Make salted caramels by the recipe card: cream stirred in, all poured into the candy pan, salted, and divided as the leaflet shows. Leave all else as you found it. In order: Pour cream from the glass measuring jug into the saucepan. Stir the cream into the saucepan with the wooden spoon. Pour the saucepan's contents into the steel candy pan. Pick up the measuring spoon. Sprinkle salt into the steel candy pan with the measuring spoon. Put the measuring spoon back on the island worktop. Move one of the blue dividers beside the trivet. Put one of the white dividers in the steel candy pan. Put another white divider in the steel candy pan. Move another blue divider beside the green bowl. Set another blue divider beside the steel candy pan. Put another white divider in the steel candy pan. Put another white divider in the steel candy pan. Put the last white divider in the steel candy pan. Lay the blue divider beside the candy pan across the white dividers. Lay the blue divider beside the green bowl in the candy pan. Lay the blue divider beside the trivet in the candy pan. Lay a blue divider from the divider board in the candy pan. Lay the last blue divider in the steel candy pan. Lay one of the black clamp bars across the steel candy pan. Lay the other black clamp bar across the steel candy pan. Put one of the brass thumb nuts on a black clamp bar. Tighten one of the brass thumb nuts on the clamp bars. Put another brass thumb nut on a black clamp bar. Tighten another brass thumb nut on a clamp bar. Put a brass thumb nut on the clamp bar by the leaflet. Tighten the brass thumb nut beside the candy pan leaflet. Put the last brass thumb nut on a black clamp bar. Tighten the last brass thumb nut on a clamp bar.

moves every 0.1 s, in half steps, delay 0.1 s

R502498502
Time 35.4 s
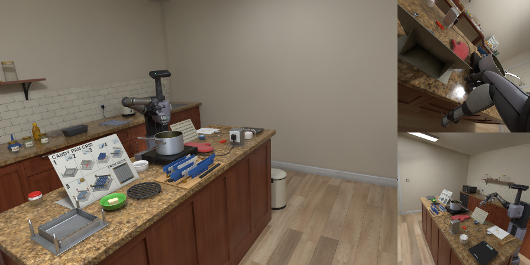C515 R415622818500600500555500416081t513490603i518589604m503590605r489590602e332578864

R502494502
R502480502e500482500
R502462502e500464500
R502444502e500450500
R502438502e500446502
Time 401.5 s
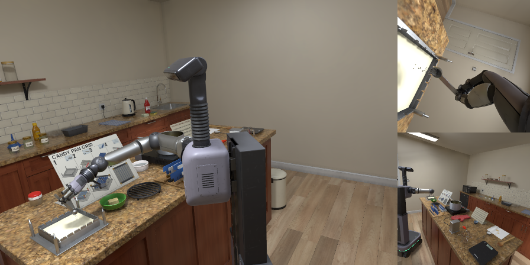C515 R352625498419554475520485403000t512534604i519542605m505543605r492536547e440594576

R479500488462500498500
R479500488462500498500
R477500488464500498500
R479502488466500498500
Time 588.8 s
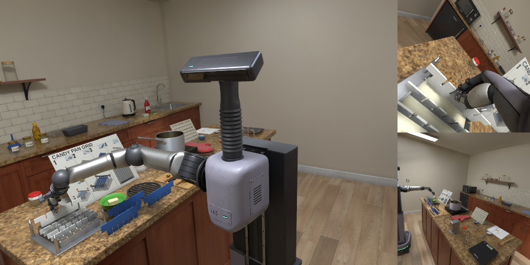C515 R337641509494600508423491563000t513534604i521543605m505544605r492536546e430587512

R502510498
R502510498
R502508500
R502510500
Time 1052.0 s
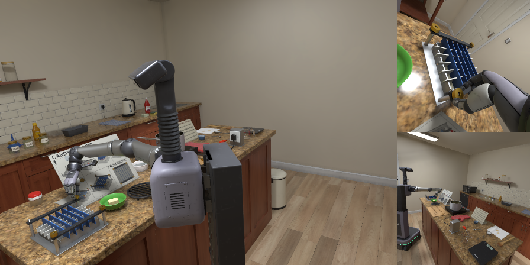C515 R345640539500600499490499400009t512524604i513554605m505536558r492534551e416590547

R502498500500588500500m500500497r500500498
R502498498498598502500
R502498498498600502500
R500498498500600502500m500501499r500501498
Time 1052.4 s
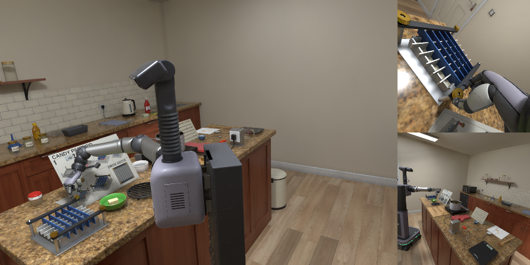C515 R345640539501600501447501415008t513525604i513554605m505537554r492534549e428589555

R500498498500600502500
R500498496498600502500e540508518
R500498496498600502500
R498498498498600500500
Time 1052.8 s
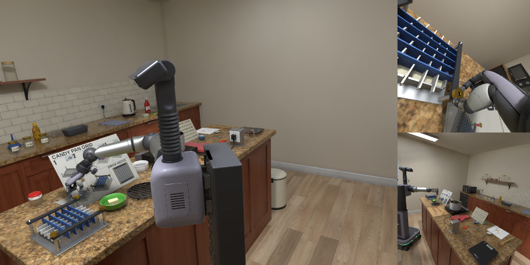C515 R345641539500600501407500462009t512524604i513554605m505537553r492535547e439589561

R498498498500600500500
R498498498500600500500t504518494m500500499r500501500
R498498498500600500500e463492486
R498498498500602500500
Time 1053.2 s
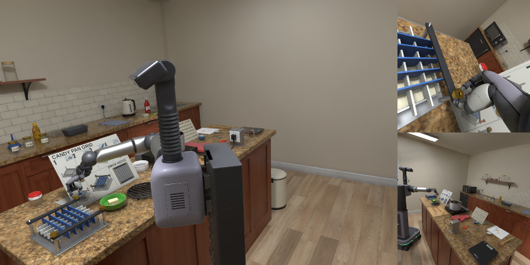C515 R346641539500600500403500523009t511524604i513554605m505537553r492535547e439588560

R498498498502602500500
R498498498502602500500t505518494
R498498498502602500500
R498498500500602498500
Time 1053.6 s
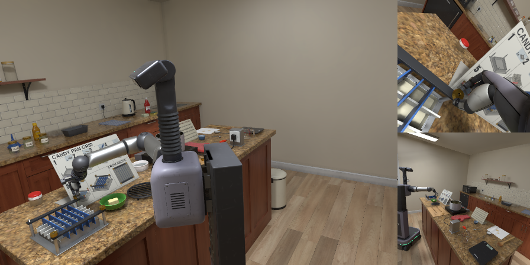C515 R346640539500600499434500575009t511524604i513554605m505537552r492536547e429586556

R498498500500602498500e429494446
R498498498500598498500
R498498498502570498500
hold
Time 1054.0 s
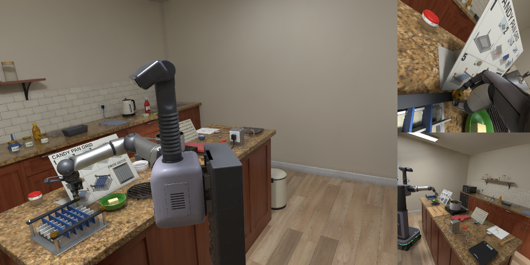C515 R346640539499600499490500599009t511523604i513553605m505537552r492536547e417584547

R498498498500512498500t507519494i502485495
hold
hold
hold
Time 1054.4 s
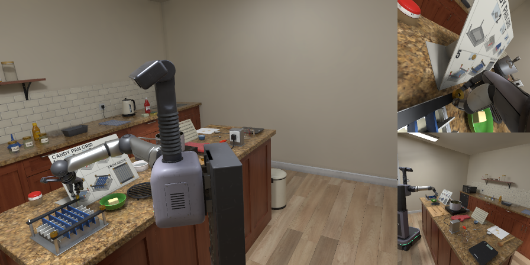C515 R346640539499600500506500600009t512524604i513554605m505537552r492536547e414584544

R498500498500500500500
hold
hold
hold
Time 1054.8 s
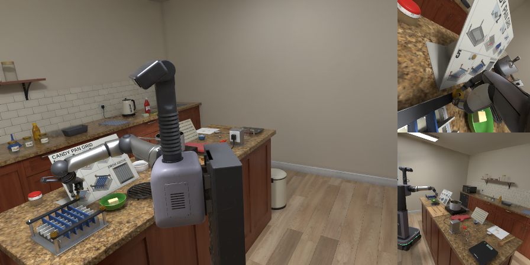C515 R346641539499600500505500600009t512524604i513554605m505537552r492536547e414584544

Rt504515496i502487496
Rt502506499i501495499
Rt500499500i500501500
Rt500498500i500502500
Rt501497500i500503500
Rt501496500i500504500
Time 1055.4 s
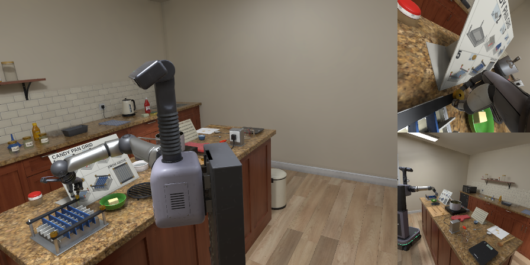C515 R345641539499600500505500600013t512521604i513556605m505537552r492536547e414584544

Rt501494500i500506500m500499504r500499503
R504498498m500499505r500499504
Rt500497500i500503500m500500505r500499504
Rm500500505r500499505
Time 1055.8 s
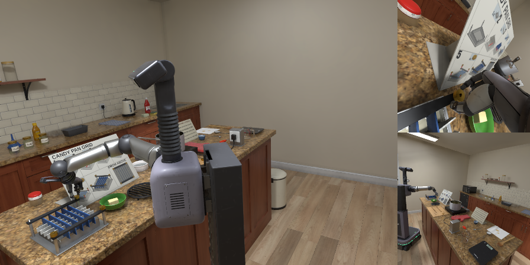C515 R345641539499600500506500600021t513516604i513562605m505536556r492535550e414584544

R502498498500496500500m500500505r500499504
R500496498500466500500r500499503
R500496500500428500500
R500496500500402500500r500500501
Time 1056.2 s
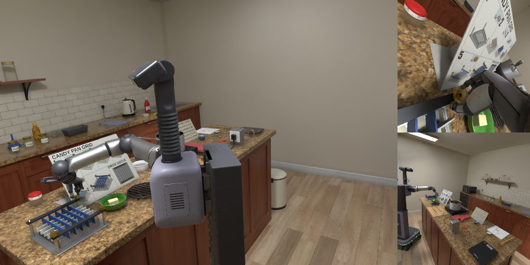C515 R345641539500600500494500600022t513515604i513563605m505536562r492534555e415584545

R502496498500392500500
R502498496502390500500
R502498496502390500500
R502498498500390500500
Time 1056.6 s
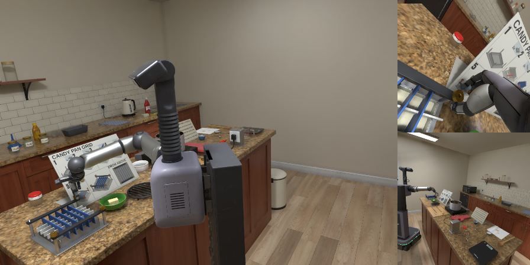C515 R345641539500600500433500575022t512515604i513563605m505536562r492534555e427585554

R502498498500390500500
R500498498500390502500
R500498498500390502500
R500498500500392502500
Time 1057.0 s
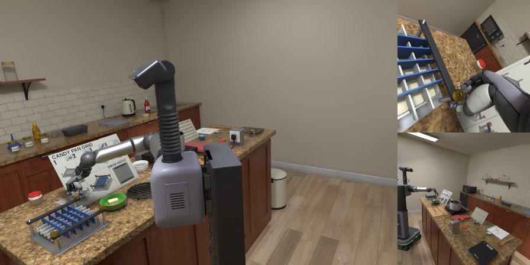C515 R345641539501600500401501515022t512515604i513563605m505536562r492534555e438588560

R500498500500394500500
R498498500500394500500e473504491
R498496498500390502500
R500498496500388502500
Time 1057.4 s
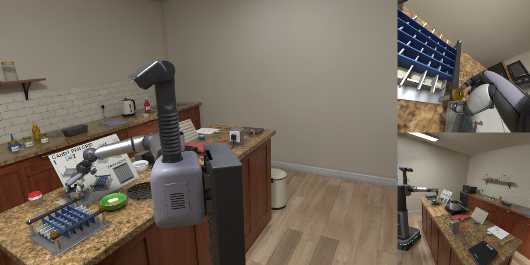C515 R345641539501600501413501451022t512515604i513563605m505536562r492534555e438588560

R500496496498388502500
R501496494498388502500
R501496494500390502500
R501496494500418502500
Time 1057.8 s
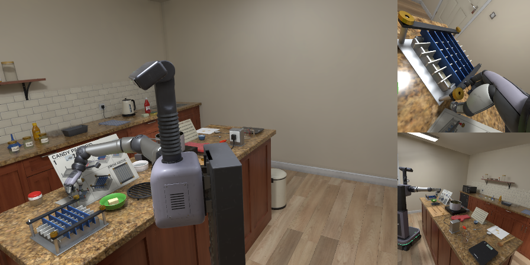C515 R345641539500600500464500407022t512515604i513563605m505536562r492534555e426588554

hold
R502498498500486500500
hold
hold
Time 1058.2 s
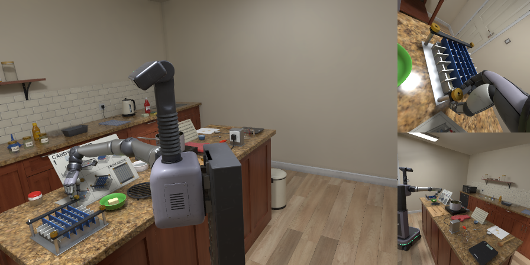C515 R345640539499600499491499400022t512515604i513563605m505536562r492534555e416589547

hold
Rt500504500i500496500
Rt500505500i500495500
Rt500505500i500495500
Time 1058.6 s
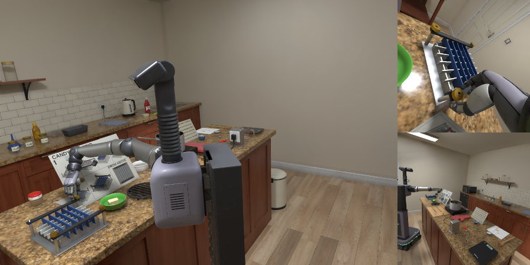C515 R345640539500600500491500400019t513517604i513561605m505536562r492534555e416589546

Rt500504500i500495500
Rt500504500i500495500
Rt500504500i500495500
Rt500504500i500500499
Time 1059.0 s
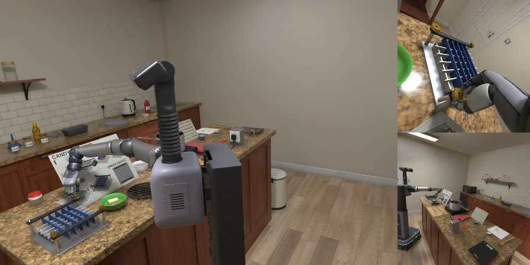C515 R345640539500600500491500400012t513522605i513556606m505536562r492534555e416589546

Rt500503499i501495499
Rt501510497i502488497m500500499r500500498
Rt502516495i503482494m500500497
Rt502517494i503481493r500500497
Rt502517494i503481493m500500497
R502498498500506500500m500500497r500500498
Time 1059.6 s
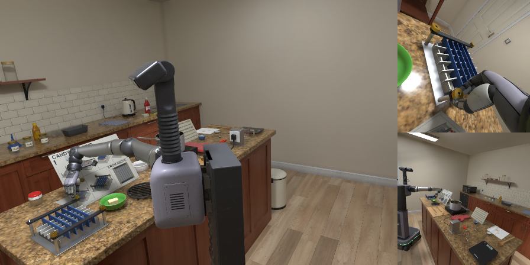C515 R345641539500600500491500400009t513524604i513554605m506537559r492534553e416589546

R502498500500534500500r500500498e535502530
R502498500502568500500m500500497r500500498
R504498500500590500500
R504498500500598500500m500500498r500500498
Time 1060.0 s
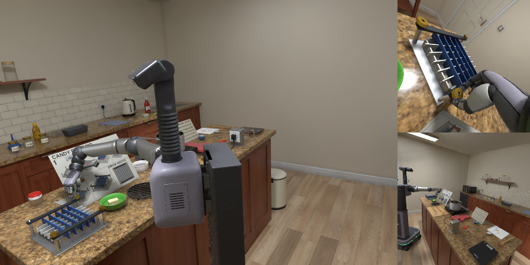C515 R345641539500600501466501406009t512524604i514554605m506537556r492534550e421589551

R502498500498600502500
R502498498500600502500t503517495m500501498r500501498
R502498498500600502500
R502498498498600502500
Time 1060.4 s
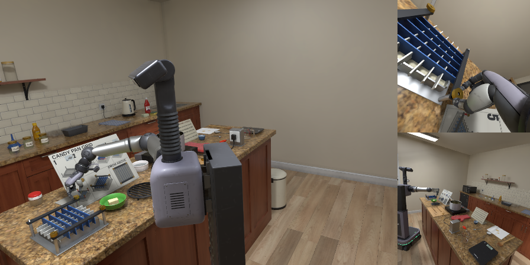C515 R345641539500600501418501443009t512524604i514554605m506537553r492534548e435588559

R502498496498600502500
R502498496500600502500t504517495r500501499e506506505
R500498496500600500500
R500498496500600500500
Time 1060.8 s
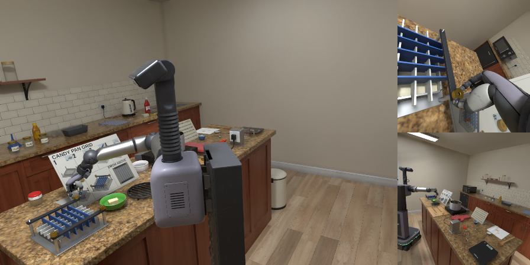C515 R345641539500600500400500502009t512524604i514554605m506538553r492535547e440588561

R500496496500600500500
R500498496502600500500
R498498496502600500500
R498498496502600500500t505518494
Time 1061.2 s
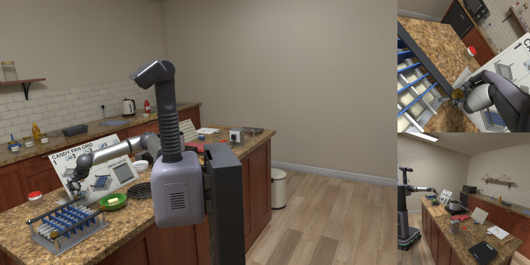C515 R346641539500600499420501559010t512524604i514554605m506538553r492536547e434587559

R498498496502602500500e426486454
R498498496502602500500i501483494
R498498496500600500500
R498498496500594500500
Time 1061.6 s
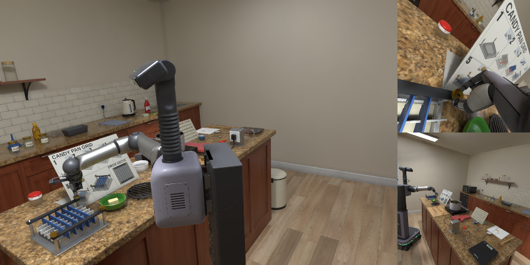C515 R346641539499600500470500595010t513523604i513553605m506538553r492536547e422584551

R498498496500566498500
hold
hold
hold
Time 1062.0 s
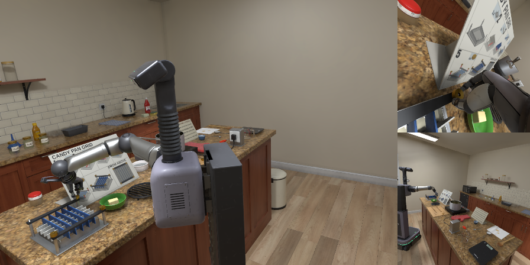C515 R346641539500600500505500600009t513524604i513554605m506538553r492536547e414583544

hold
R500500498
hold
hold
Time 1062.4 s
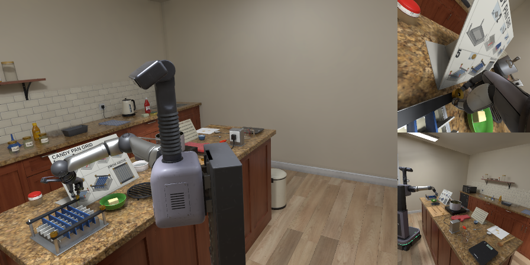C515 R346641539500600500506500600009t513524604i513554605m506538553r492536547e414583544

R498498498
Rt503514496i502487496
Rt501505499i501496499
Rt500499500i500501500
Rt500498500i500502500
Rt500497500i500503500
Rt501496500i500504500
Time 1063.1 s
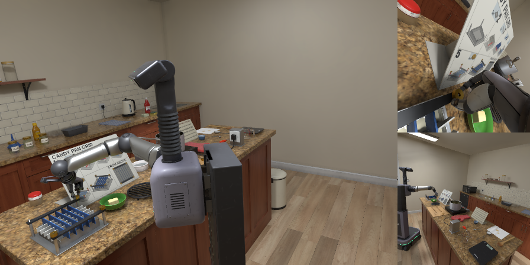C515 R346641539500600500506500600013t513522604i513556605m506538553r492536547e414583544

Rt500494500i500507500m500499504r500499504
Rm500499506
Rm500499506r500499505
Rt500499500m500500505r500499505
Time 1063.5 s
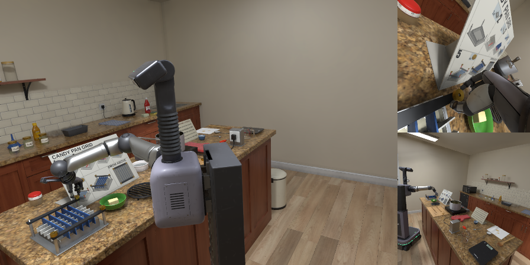C515 R346641539500600500506500600021t513516604i513562605m506536556r492535550e414583544

R502498498500494500500m500500504
R500498498500462500500
R500496500500426500500r500500501
R500496500500400502500
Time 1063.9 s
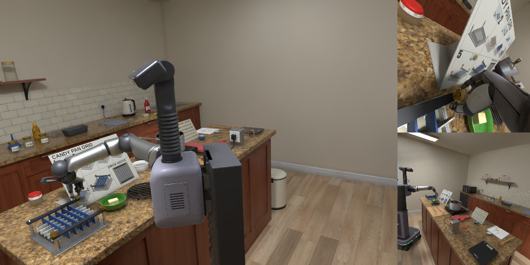C515 R346641539500600500499500600022t513515604i513563605m506536562r492534555e415583545

R502498498500392502500
R502498498500390502500
R502498496502390500500
R500498498502390500500
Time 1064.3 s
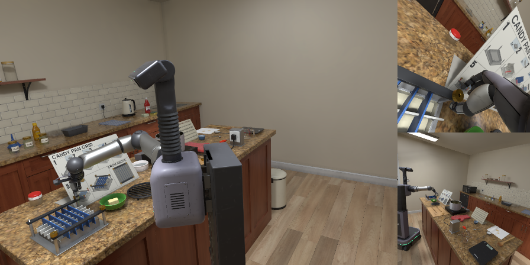C515 R345641539500600499439500579022t513515604i513563605m506536562r492534555e427583554

R500498498500390500500
R500498498500390502500
R500498498500390502500
R500498500500392502500
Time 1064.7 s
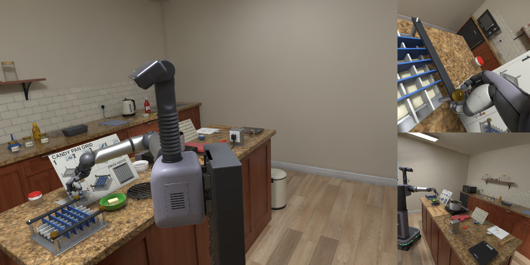C515 R345641539501600500402501522022t513515604i513563605m506536562r492534555e438587560

R500498500500394500500e490508499
R498498500500392500500
R498498498500390502500
R498496496500388502500
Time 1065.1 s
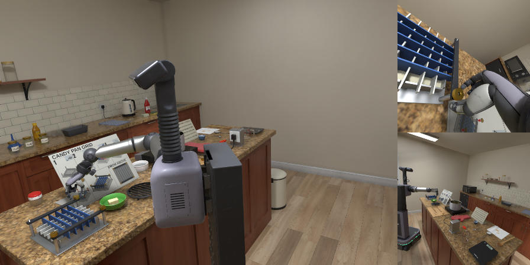C515 R346641539501600500410501457022t513515604i513563605m506536562r492534555e438588560

R501496494500388502500
R501496494500388502500
R501498494498392502500
R501498494498422502500
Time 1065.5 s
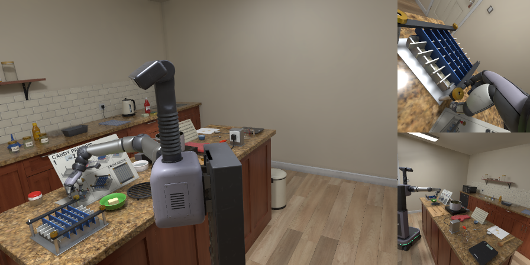C515 R345641539500600501458501409022t513515604i513563605m506536562r492534555e425588554

hold
hold
hold
hold
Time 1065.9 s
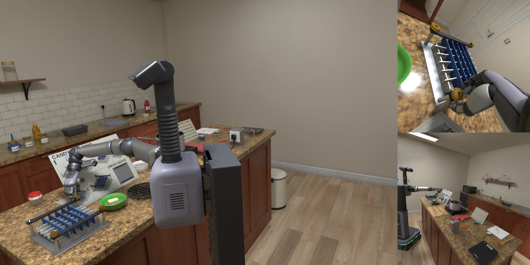C515 R345641539500600499491499400022t513515604i513563605m506536562r492534555e416589546

hold
Rt500505500i500495500
hold
Rt500505500i500495500
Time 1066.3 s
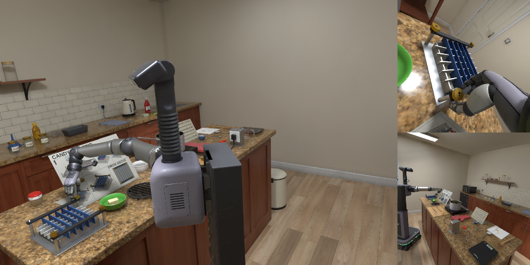C515 R345641539500600499491499400021t513516604i513562605m506536562r492534555e416588546

Rt500504500i500495500
Rt499504500i500495500
Rt499504500i500494500
Rt500504500i500499500
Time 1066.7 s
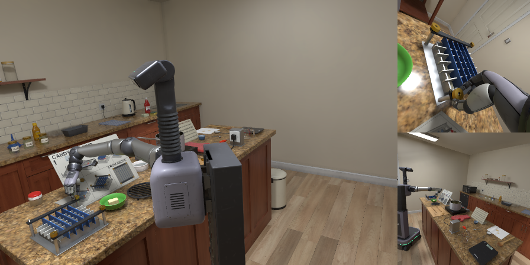C515 R345641539500600500491499400012t513522605i513556606m506536562r492534555e416588546

Rt501504499i501494498
Rt501511497i502487496m500500498r500500498
Rt502517494i503481493m500500497
Rt502517494r500500497
Rt502518494i503481493m500500497
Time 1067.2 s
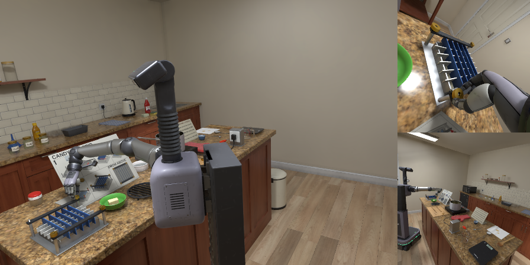C515 R345641539500600500491500400009t513524604i513554605m506536560r492534553e416588546

R502496500500508500500r500500498
R502498500502538500500m500500497r500500498
R502498500502570500500r500500498e565498553
R502498500500590500500
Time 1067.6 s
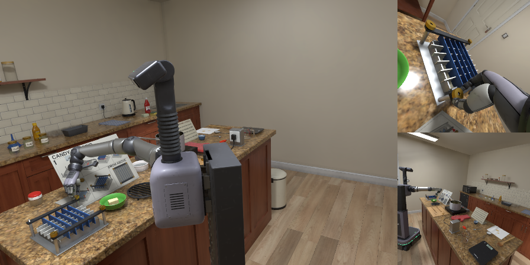C515 R345641539500600500478500403009t513524604i513554605m506536557r492534551e418588548

R502496500498598500500m500500497r500500498
R502496500498600502500
R502498498500600502500
R502498498500600502500m500501499r500501499
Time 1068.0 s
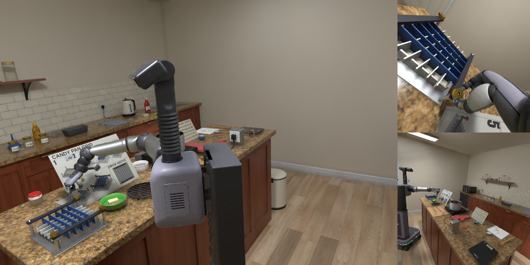C515 R345641539501600500427501432009t513524604i513554605m506537554r492534549e432588557

R500496498500600502500
R500496498498600502500
R500496498498600502500r499501499
R500498498500600502500e488500497
